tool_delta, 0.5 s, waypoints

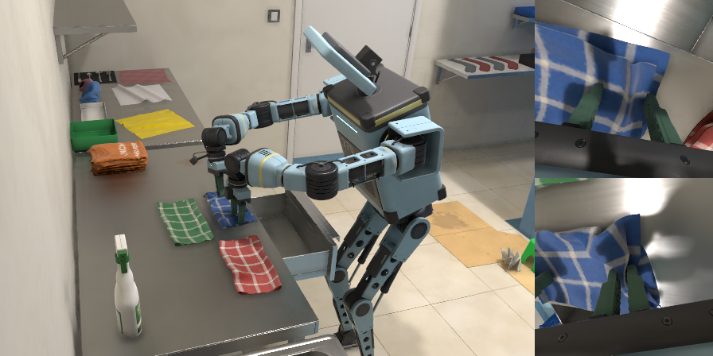R -140 966 1727, 13 95 -28, -39 31 87, 10. L -69 969 1574, 0 100 0, 44 0 -90, 52. Base. Camera 1887, 2 46 89, 100 -3 0

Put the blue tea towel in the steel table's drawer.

R500501503500500500495 L499500506
